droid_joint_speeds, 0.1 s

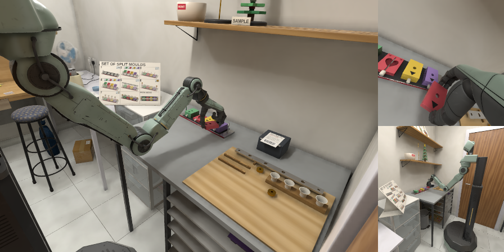R joints 5 33 96 -11 -93 14, 745 -79 87, 1 -1 -100, 92 -39 1, 71, tips 20 11 149, 30 101 150, 8 101 150, -13 52 67. Torso joints 594. Base. Camera -36 -655 594, 64 60 -48, 70 -71 3

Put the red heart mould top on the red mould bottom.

[-0.28, 0.32, -0.61, 0.19, 0.29, -0.14, 0.52, 0.000, 0.000, 0.000, 0.000, 0.000, 0.000, 0.000, 0.000, 0.000, 0.000, 0.000, 0.000, 0.000, 0.000, 0.000, 0.00]
